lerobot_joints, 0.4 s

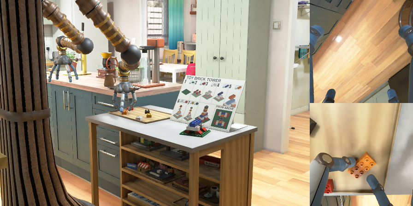R joints 17 42 -89 78 42 -82 -73, 580 65 38, 0 0 -100, -74 67 0, 41, tips 0 -30 179, 146 0 158, 0 31 179, -146 0 157. L joints -4 47 86 97 -48 -98 1, 454 675 187, 0 0 -100, 0 -100 0, 195, tips 0 110 179, 110 0 179, 0 -110 179, -110 0 179. Torso joints 568. Base. Camera -770 -1884 529, 62 76 -19, 77 -64 0
{"right_j1.pos": 17.1, "right_j2.pos": 41.9, "right_j3.pos": -89.3, "right_j4.pos": 78.4, "right_j5.pos": 42.4, "right_j6.pos": -81.8, "right_j7.pos": -73.4, "right_grip.pos": 21, "right_thumb_x.pos": 0.0, "right_thumb_y.pos": -30.5, "right_thumb_z.pos": 178.6, "right_index_x.pos": 145.8, "right_index_y.pos": 0.0, "right_index_z.pos": 157.8, "right_middle_x.pos": 0.0, "right_middle_y.pos": 30.6, "right_middle_z.pos": 178.6, "right_ring_x.pos": -146.0, "right_ring_y.pos": 0.0, "right_ring_z.pos": 157.4, "left_j1.pos": -3.6, "left_j2.pos": 47.4, "left_j3.pos": 86.3, "left_j4.pos": 97.3, "left_j5.pos": -47.7, "left_j6.pos": -97.7, "left_j7.pos": 0.7, "left_grip.pos": 100, "left_thumb_x.pos": 0.0, "left_thumb_y.pos": 109.7, "left_thumb_z.pos": 178.8, "left_index_x.pos": 109.8, "left_index_y.pos": 0.0, "left_index_z.pos": 178.8, "left_middle_x.pos": 0.0, "left_middle_y.pos": -109.8, "left_middle_z.pos": 178.8, "left_ring_x.pos": -109.8, "left_ring_y.pos": 0.0, "left_ring_z.pos": 178.8, "t1.pos": 567.7, "forward.pos": 0.0, "left.pos": 0.0, "turn_left.pos": 0.0}

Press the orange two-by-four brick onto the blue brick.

{"right_j1.pos": 16.9, "right_j2.pos": 41.4, "right_j3.pos": -89.5, "right_j4.pos": 77.2, "right_j5.pos": 42.0, "right_j6.pos": -80.7, "right_j7.pos": -73.7, "right_grip.pos": 21, "right_thumb_x.pos": 0.0, "right_thumb_y.pos": -30.6, "right_thumb_z.pos": 178.7, "right_index_x.pos": 145.0, "right_index_y.pos": 0.0, "right_index_z.pos": 158.1, "right_middle_x.pos": 0.0, "right_middle_y.pos": 30.2, "right_middle_z.pos": 178.7, "right_ring_x.pos": -145.9, "right_ring_y.pos": 0.0, "right_ring_z.pos": 157.5, "left_j1.pos": -3.6, "left_j2.pos": 47.4, "left_j3.pos": 86.3, "left_j4.pos": 97.3, "left_j5.pos": -47.7, "left_j6.pos": -97.7, "left_j7.pos": 0.7, "left_grip.pos": 100, "left_thumb_x.pos": 0.0, "left_thumb_y.pos": 109.7, "left_thumb_z.pos": 178.8, "left_index_x.pos": 109.8, "left_index_y.pos": 0.0, "left_index_z.pos": 178.8, "left_middle_x.pos": 0.0, "left_middle_y.pos": -109.8, "left_middle_z.pos": 178.8, "left_ring_x.pos": -109.8, "left_ring_y.pos": 0.0, "left_ring_z.pos": 178.8, "t1.pos": 567.7, "forward.pos": 0.0, "left.pos": 0.2, "turn_left.pos": 0.0}
